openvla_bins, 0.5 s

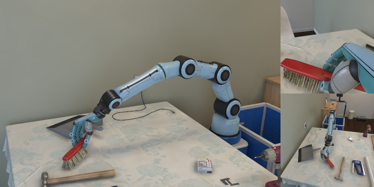R -291 241 1573, -14 99 -9, -94 -11 31, 30, tips 17 31 148, 25 79 149, 5 79 149, -15 74 145, -33 76 130. Camera 815, 1 -94 -33

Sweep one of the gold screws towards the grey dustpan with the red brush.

97 120 149 128 181 147 34 128 128 128 128 128 128 128 128 128 128 128 128 128 128 128
